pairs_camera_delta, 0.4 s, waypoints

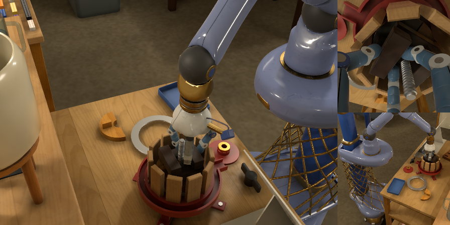R 47 93 930, -3 74 68, -92 25 -31, 30, tips 0 -28 147, 17 10 147, -18 10 146. Base. Camera 843, 3 -74 -68

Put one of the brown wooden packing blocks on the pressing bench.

position x=+0 y=-6 z=-6 rotation rx=+0.2 ry=+0.0 rz=-0.3 grip=-15 thumb thumb_x=+0 thumb_y=+8 thumb_z=-2 index index_x=+3 index_y=-2 index_z=-1 middle middle_x=-1 middle_y=-3 middle_z=-1 | base forward=+0 left=+0 turn_left=+0.0
